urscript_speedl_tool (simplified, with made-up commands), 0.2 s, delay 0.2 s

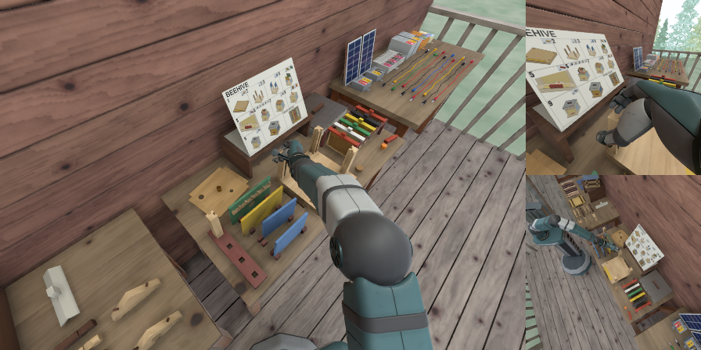R 65 642 592, -51 74 43, 55 -11 83, 50, tips 16 14 124, 22 79 126, 4 79 125. Base. Head 70 53. Camera 873, 0 80 61, 100 0 0

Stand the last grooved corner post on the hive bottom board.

speedl(in_tool([0.021, -0.104, -0.019, 0.21, -0.46, -0.50]), a=5)
rq_move(122)
set_thumb([0.000, 0.000, 0.000])
set_index([0.000, 0.000, 0.000])
set_middle([0.000, 0.000, 0.000])
set_base([0.000, 0.000, 0.00])
set_head([0.00, 0.00])
